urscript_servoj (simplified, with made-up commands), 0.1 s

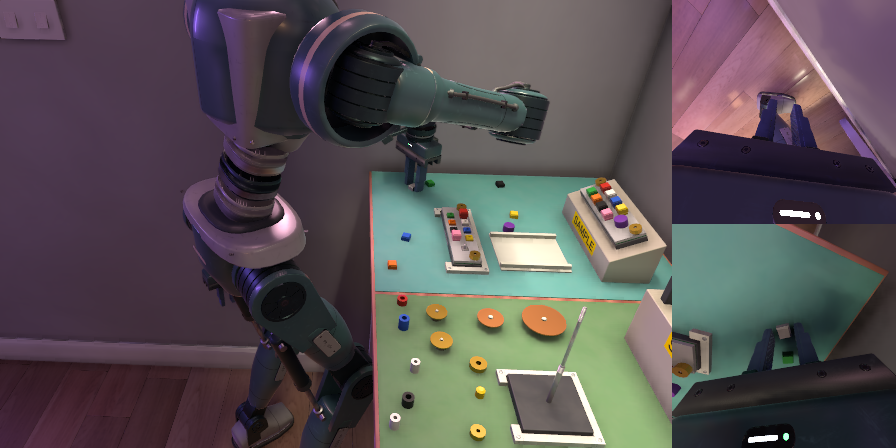R joints 73 10 -102 90 -107 76 -94, 395 22 819, 0 0 -100, 5 100 0, 28. L joints 7 1 147 28 164 23 138, -7 320 404, -3 -1 -100, 100 1 -3, 21. Torso joints 428. Base. Camera -357 -784 1454, 45 69 -57, 84 -54 1
right: servoj([1.2658, 0.1771, -1.7727, 1.5639, -1.8750, 1.3195, -1.6387])
right: rq_move(189)
left: servoj([0.1164, 0.0249, 2.5610, 0.4911, 2.8619, 0.4075, 2.4103])
left: rq_move(207)
set_torso([0.428])
set_base([0.000, 0.000, 0.0000])

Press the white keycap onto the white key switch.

right: rq_move(221)
left: servoj([0.1161, 0.0251, 2.5611, 0.4902, 2.8615, 0.4071, 2.4107])
set_base([0.000, 0.000, -0.0003])
